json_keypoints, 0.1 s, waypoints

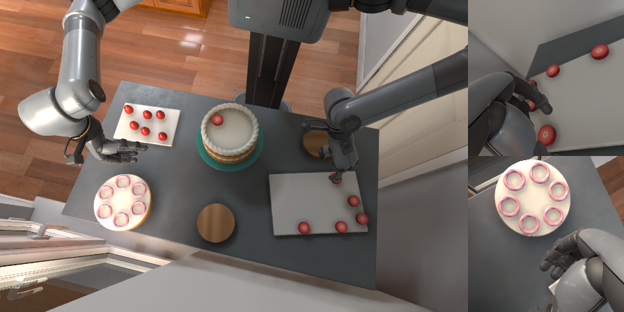R 577 -260 1027, -32 67 -67, 28 -61 -74, 49, tips 17 14 124, 27 80 124, 6 80 124, -16 80 121. L 429 273 911, 0 0 -100, -74 -67 0, 35, tips 16 -11 123, 27 -81 125, 6 -44 75, -13 -40 67. Base. Camera 710 49 1614, -31 -9 -95, -27 96 0
{"right": {"points": [615.1, -340.6, 1107.2, 567.1, -238.9, 1052.8, 586.4, -280.8, 1001.3], "thumb": [16.6, 14.0, 123.7], "index": [26.6, 79.7, 124.2], "middle": [5.6, 79.6, 124.3], "ring": [-15.6, 80.2, 120.9]}, "left": {"points": [428.7, 273.3, 1030.7, 408.3, 255.0, 910.7, 449.0, 291.6, 910.7], "thumb": [16.4, -11.1, 123.2], "index": [26.7, -81.1, 124.6], "middle": [5.6, -43.6, 74.8], "ring": [-13.1, -40.3, 66.7]}, "base": [0.0, 0.0, 0.000]}

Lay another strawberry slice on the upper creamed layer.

{"right": {"points": [615.0, -340.9, 1107.3, 567.1, -239.4, 1052.6, 586.3, -281.0, 1001.6], "thumb": [16.8, 14.1, 123.7], "index": [26.8, 79.5, 124.2], "middle": [5.6, 80.4, 124.8], "ring": [-15.9, 80.9, 120.9]}, "left": {"points": [427.7, 313.9, 1010.7, 409.3, 294.4, 890.6, 445.3, 334.6, 890.7], "thumb": [16.5, -10.9, 123.3], "index": [26.5, -80.7, 124.6], "middle": [5.6, -43.6, 73.9], "ring": [-13.1, -40.3, 66.8]}, "base": [-0.2, 0.0, 0.001]}
